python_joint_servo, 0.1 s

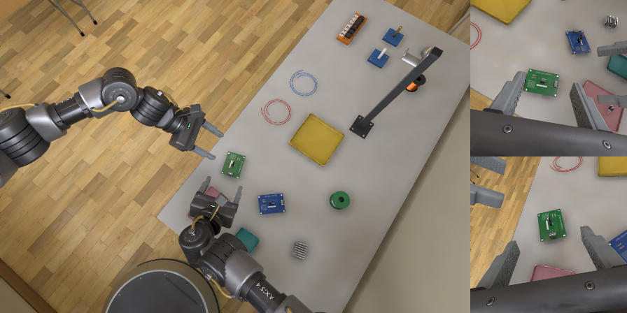R joints 69 9 -109 94 -16 -65 -65, 584 43 916, 76 27 -59, 33 -94 0, 82. L joints 58 28 -57 67 -58 3 -139, 657 129 950, 24 -70 -67, -95 -32 0, 60. Torso joints 834. Camera 461 -78 1713, 25 18 -95, 60 -80 1
right.servo_j([1.201, 0.157, -1.911, 1.640, -0.284, -1.128, -1.127])
right.gripper.move(0.082)
left.servo_j([1.008, 0.497, -0.993, 1.170, -1.017, 0.049, -2.432])
left.gripper.move(0.060)
torso.move(0.834)

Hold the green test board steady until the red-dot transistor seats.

finish()
